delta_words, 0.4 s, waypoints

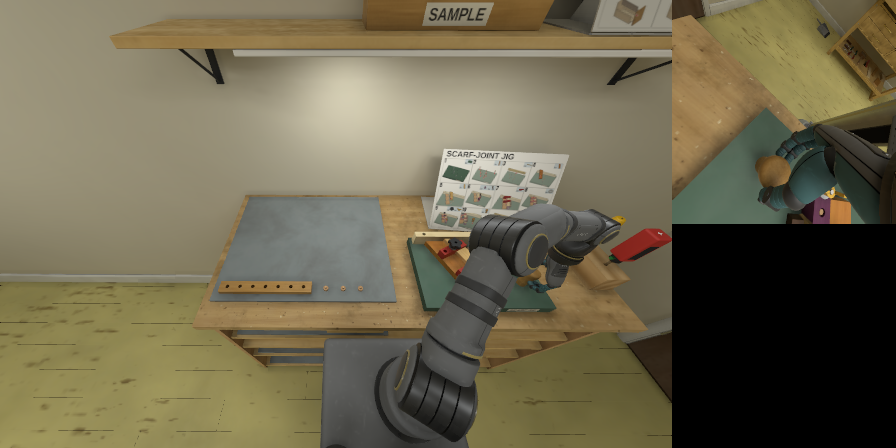R 579 592 323, 4 87 50, -7 50 -86, 40, tips 13 11 105, 21 64 105, 6 64 105. Base. Head 0 49. Camera 1544, 0 75 66, 100 0 0

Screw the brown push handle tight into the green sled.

R right 4 ccw 63 open 4t500500500i499504500m500503500 B500500500
